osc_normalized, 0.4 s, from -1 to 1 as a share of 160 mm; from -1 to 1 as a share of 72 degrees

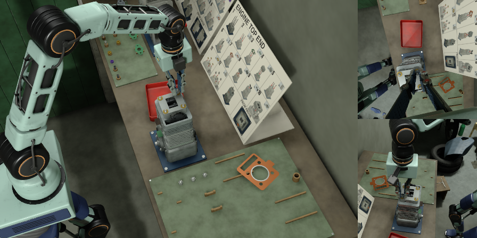R 499 171 257, 0 0 -100, 99 10 0, 12. Base. Camera 258 -830 1469, 14 58 -80, 95 -31 -7

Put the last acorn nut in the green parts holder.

[-0.001, 0.001, 0.001, -0.003, 0.000, 0.572, 1.00, 0.000, 0.000, 0.000]
